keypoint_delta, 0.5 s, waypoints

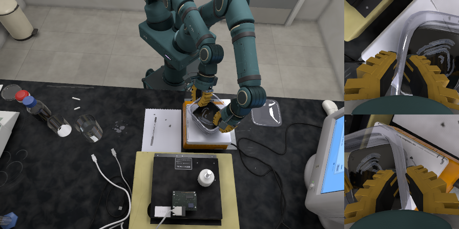R 119 777 481, -15 85 -50, -58 34 75, 6. L 196 777 376, -30 95 -4, -60 -16 78, 7. Camera 970, 1 88 48, 100 -1 0

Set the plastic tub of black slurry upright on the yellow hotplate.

R505516498495502505502497497 L506515498505502493498500502
